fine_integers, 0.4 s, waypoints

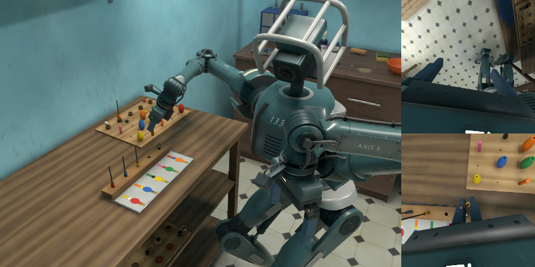R 411 -369 109, 41 -30 -86, -59 -81 0, 11. L 270 379 281, 0 0 -100, 0 -100 0, 110. Base. Camera 611 828 822, -27 -80 -53, -94 33 -2
41059,-36903,10931,27443,-8874,7385,1071,27013,37874,28115,-31410,-29,-15,11000,0,0,0

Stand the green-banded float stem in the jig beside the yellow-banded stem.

42513,-28694,9390,27897,-8086,7511,0,27013,37883,28111,-31419,-28,-16,11000,-18,-12,-1
